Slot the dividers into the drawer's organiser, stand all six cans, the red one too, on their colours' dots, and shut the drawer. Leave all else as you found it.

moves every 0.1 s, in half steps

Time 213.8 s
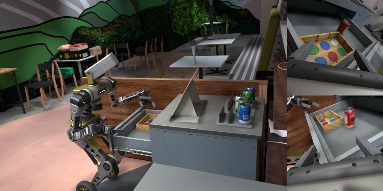C518 R430704688569534563568499427110e345715699 L490704789523532408409475468110e407703840

hold
R502498487496500499500 L496496492
R503496466488498499500 L490492479
R507494440479498498500e502498425 L487488469
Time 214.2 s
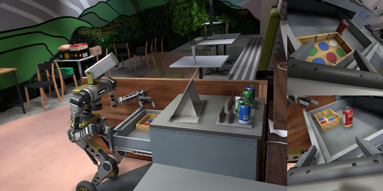C518 R430703684569538562568495427110e346715696 L489703786523532408409475468110e407703840

R511492416471496497500e499490396 L483486467
R512488400465496496500 L483486467
R513486391462496496500 L484486466
R512484388462496496500 L483486464
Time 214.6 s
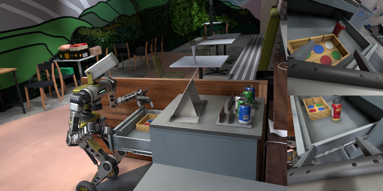C518 R433701662568551553570475434110e348712674 L485700779523533408409475468110e405704839

R511482390462496496500 L483486464
R509478393462496496500e499454408 L483486464
R506476393462496496500e493448413 L483486464
R506472393462496496500 L484486466
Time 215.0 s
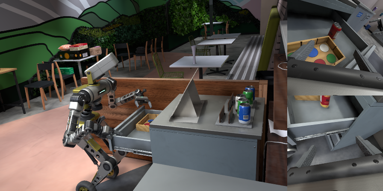C518 R434696639568562539572456446110e349704655 L482697771523533408409475468110e403704838

R505466395462498496500 L484486466
R502462400461496498500 L485486468
R501460405462494499494 L486488471
R499460411463492502500 L490492479
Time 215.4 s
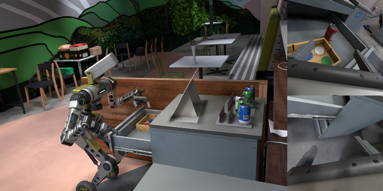C518 R435688618567570523573442464104e351693642 L479694765523533408409475468110e403705837

R496462416465490506496
R496460420466488508500
R494456422464486510495
R491452424464486510500
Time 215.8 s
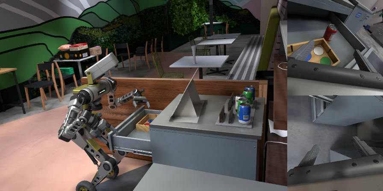C518 R433679600561579510579441487095e353679631 L478694764523532408409475468110e403705837

R488450425464486510495
R489448426464488510500
R489444426464488510495
R488442427467486509500
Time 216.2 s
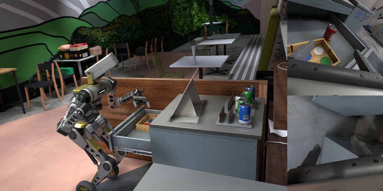C518 R431667584554584495584446510085e356665625 L478694764523532408409475468110e403705837

R487440429467486509496
R486438431464486510500
R486434431463486509495
R486434431464486510500
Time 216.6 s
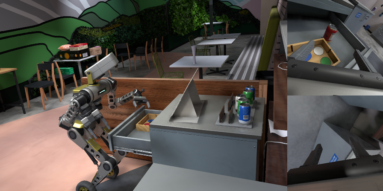C518 R428654569549585480585458531076e362655622 L478694764523532408409475468110e403705837

R486434431464486510495
R488432432464486510500
R488432432464486510495
R489432430463486509500
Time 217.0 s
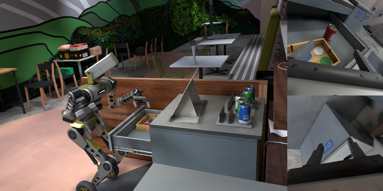C518 R424640555546581464583475549066e370644621 L478694764523532408409475468110e403705837

R489432430463486509496
R491434431466488508500
R491436434466488508500
R492446447471490507500
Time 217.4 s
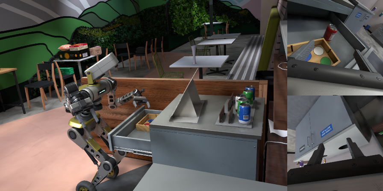C518 R421626541545574449579494561062e376629623 L478694764523532408409475468110e403705837

R497460462479492506500
R501476477486496503500
R502488489493498500503
R502498497497500501500
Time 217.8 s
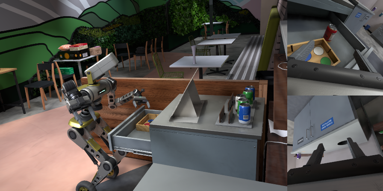C518 R421622537545570445577500564065e379620626 L478694764523532408409475468110e403705837

R503500499500500500495
hold
hold
hold
R502498501 L500498500
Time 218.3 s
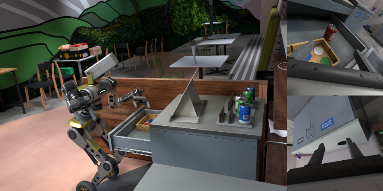C518 R421622537545570445577500564060e379620626 L478694764523532408409475468110e403705837

R500492500e498496499 L500492500e499494497
R500480500e498484499 L500480500e499480497
R500466500e498468499 L500466500e499466497
R500452500e502450504 L500454500e502458501
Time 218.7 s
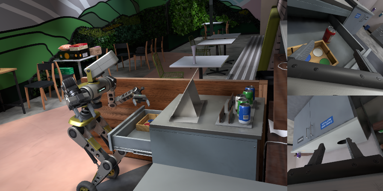C518 R421616537545570445577500563060e379616626 L478689764523532408409475468110e403701836

R500444500e507428512 L500444500e505454503
R500446500e507430512 L500446500e505456503
R500452500e502448504 L500454500e502458501
R501460498e498460499 L500458500e498458499
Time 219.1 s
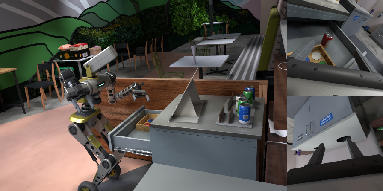C518 R421605537545570445577500564060e380603628 L478678764523533408409475468110e404692837

R501458498e500456500 L500456500e500456500
R500456500e499460497 L500458500e498456499
R500456500e499462497 L500458500e497456501
R498458499e500456500 L500456500e499456502
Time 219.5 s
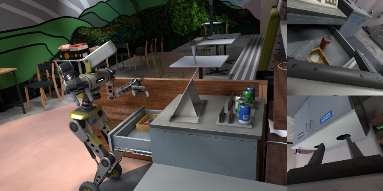C518 R421596537545570445577500563060e380594628 L478668764523532408409475468110e404682837

R500456500e500456500 L500456500e500456500
R502456501e499462497 L500458500e498458499
R501466498e494478491 L500466500e495458497
R499478497e492492490 L500478500e492468497
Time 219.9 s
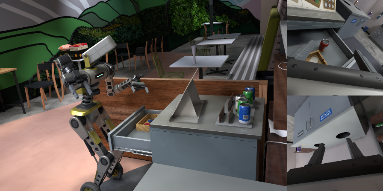C518 R421588537545570445577500563060e379586627 L478660764523532408409475468110e404673836

hold
hold
R502498501500500500500
hold
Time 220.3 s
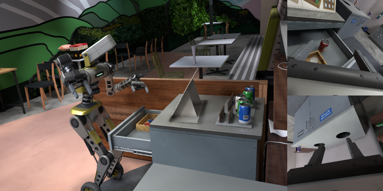C518 R421587537545570445577500563060e379586626 L478660764523532408409475468110e403671836

hold
hold
B499500502
B498500506
B496500510
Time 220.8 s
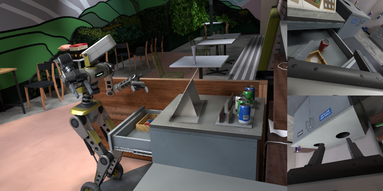C518 R422587537545570445577500564060e380585627 L478660765524532408409475468110e402671837

B495500514
B494500519
B492500523
R502500501 B491500526
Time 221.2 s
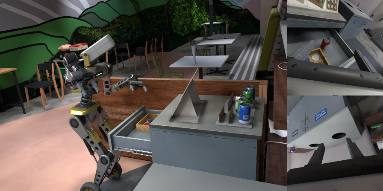C518 R431587541548570448573500568060e384585628 L475660772529533410411475463110e395671839

B490500530
B488499534
R502500501 B486499538
B485499542
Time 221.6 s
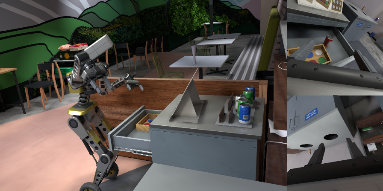C518 R447587549553570453566500575060e391586631 L468660783537532413415475454110e382671842

L499500502 B485500545
B484500549
R502498501 B482499552
B480499556
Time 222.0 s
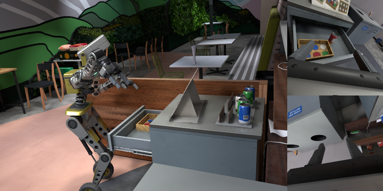C518 R469587565559570461555500584060e402586637 L455660799549532419422475442110e362671845

B480499558
B479499561
B478498565
R500500500 B476498568
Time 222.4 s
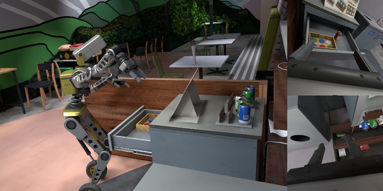C518 R493587587565570472539500592060e414586647 L437660815563532430434475429110e337671843

B476498570
B475499572
B474499575
B473498577
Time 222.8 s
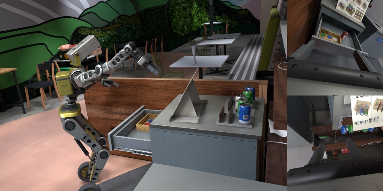C518 R516587620570570487518500598060e425586661 L412660830577532445451475417110e308671836

B473498579
L500498500 B472498581
R502500501 B471498583
B471497584
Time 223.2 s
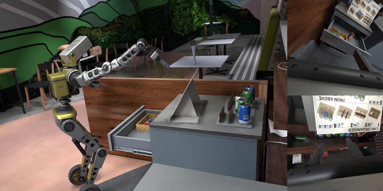C518 R532587661571570504494500600060e434585679 L380660840588532465472475407110e278671821

B471497585
B470498586
B470498587
B470498588
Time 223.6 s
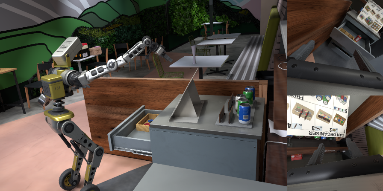C518 R537587707567570522469500595060e438585700 L345660842594532488497475403110e251671798

B469497589
B469497590
B469497590
R500500500 B469498589
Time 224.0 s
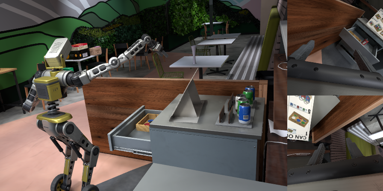C518 R531587755559570539445500583060e437585722 L310660835594532514522475406110e231671767

B469498589
B470498589
B470497588
B470497587
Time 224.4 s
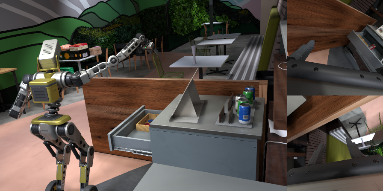C518 R512587800547570553425500566060e430585743 L278660818587532538546475415110e219671733

B470498586
B470498586
B471498584
B472498583
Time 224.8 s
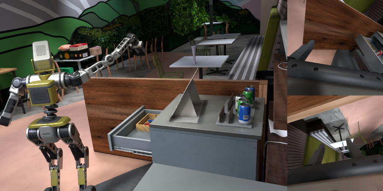C518 R483587836532570563411500545060e419585761 L252660795574532558566475429110e217671697

B472498581
R500500500 B472498579
B473498577
B474498575
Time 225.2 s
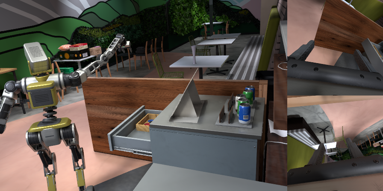C518 R449587862516570569403500523060e404586774 L234660768559532574581475447110e223671665

B475498573
B476498570
B477499567
B478499565
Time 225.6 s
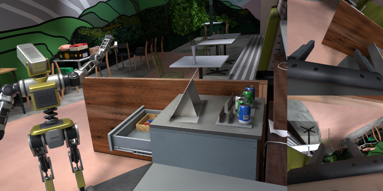C518 R414587879501570571400500502060e389586783 L224660741542532585590475465110e235671638

R501500498 B479499562
B480499559
L502500501 B481499555
B482499552
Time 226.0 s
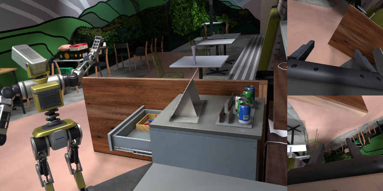C518 R383587886489570570401500484060e375586788 L220660718526532591595475482110e249671618

B483499549
R502500501 B484499546
B485500542
B487500538
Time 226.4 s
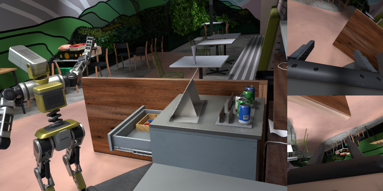C518 R358587888479570568404500470060e363586790 L220660699513532594597475495110e262671604

B488500534
R502500501 B489499530
B491500527
B492500523
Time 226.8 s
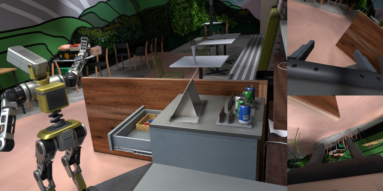C518 R341587888473570566408500462060e356585790 L221659686504532595597475504110e272671596

R500502500 L499502502 B494500519
R503502499 L501500503 B495500514
B496500510
B498500506
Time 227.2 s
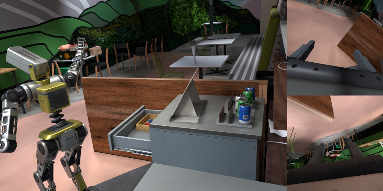C518 R333587887470570564409500458060e352586790 L222660680500532595596475508110e277671592

hold
hold
hold
hold
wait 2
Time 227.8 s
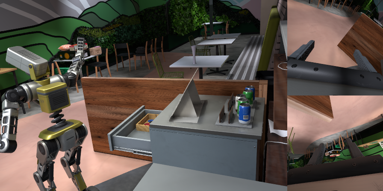C518 R332587887470570564410500457060e352586790 L222660680500532595596475509110e277671592

B498500500
B493500501
B486500502
B478500503
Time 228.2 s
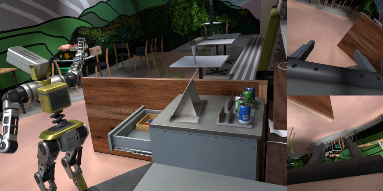C518 R334587885469570564410500457060e354586788 L225660677499533595596475509110e280671590

B471500504
B464500505
B458500506
B452499507
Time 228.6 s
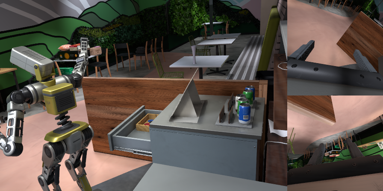C518 R344587875468570564411500455060e363586779 L237660665498532595596475511110e292671580

B447499508
B443500509
B438500509
B434499509
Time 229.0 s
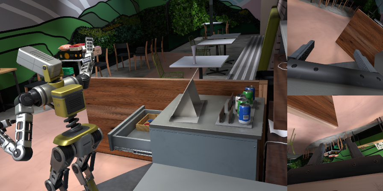C518 R358587859467570563412500453060e379586765 L257660647496532594596475513110e313671564

B431499510
B430499510
B428500510
B427500511
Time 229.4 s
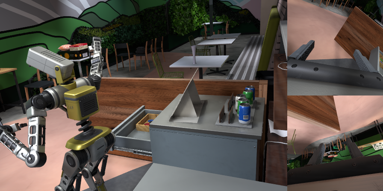C518 R376587841465570562413500450060e400586748 L282660626493532594595475516110e340671545

B426499511
B427499511
B429499510
B431499510
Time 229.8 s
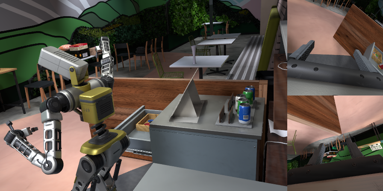C518 R395587823463570561415500448060e422586731 L307660606490532594595475519110e369671526

B433499509
B436500509
B441500509
B446500508
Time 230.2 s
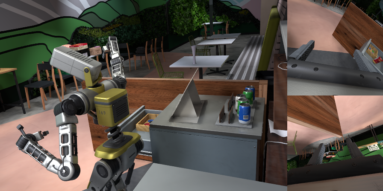C518 R411587808461570560416500445060e442586717 L330660588487532594594475522110e394671511

B451500507
B456500506
B463499506
B469499505
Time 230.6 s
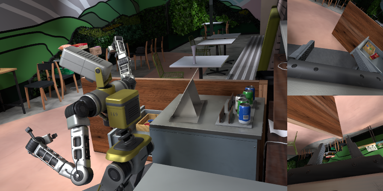C518 R423587799460570559417500444060e456586707 L345659577485532593594475523110e412671500

B476500503
B483501502
B491500501
B497500499
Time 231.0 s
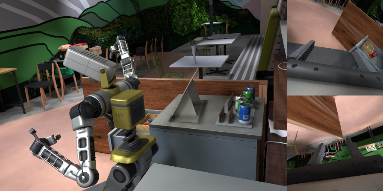C518 R427587795460570559418500443060e461586703 L351660574485532593594475524110e419671496

B500500494
B500500486
B500500476
R504500501 B499500467
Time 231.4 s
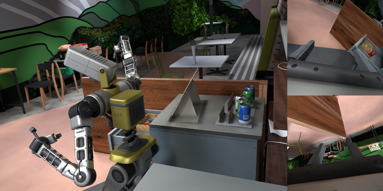C518 R438587797463570561415500448060e466586703 L350660579490532594595475519110e416671497

L501500503 B499500459
R503500499 B500500451
B500500444
R502502501 B500500437
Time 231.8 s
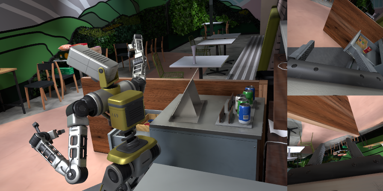C518 R472587796473570565408500461060e484586699 L352660595504532594597475504110e405671503

B500500432
R503500499 B500500427
B500500423
L500500500 B500500420
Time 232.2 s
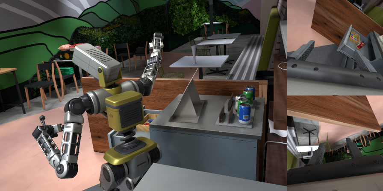C518 R520587787488570570402500483060e509586690 L358660617525532591595475483110e390671515

B500500418
R500500500 B500500417
B500500416
B500500417
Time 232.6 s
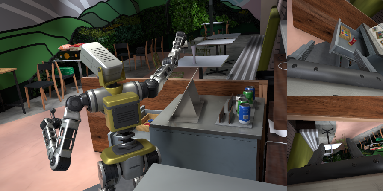C518 R569587764505570571400500507060e535586673 L371660639547532582588475460110e376671533

B500500419
B500500422
B500500426
B500500431
